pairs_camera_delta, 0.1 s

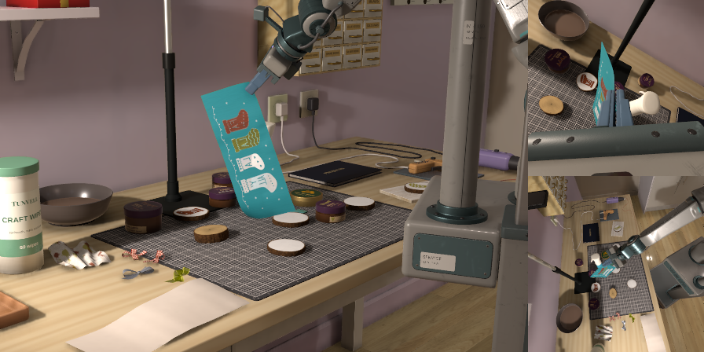R -24 -188 1603, -57 55 62, 28 -58 77, 2. Camera 516, 1 -97 -25

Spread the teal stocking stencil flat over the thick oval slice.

position x=-8 y=+17 z=-12 rotation rx=+0.0 ry=+0.1 rz=+0.0 grip=+3
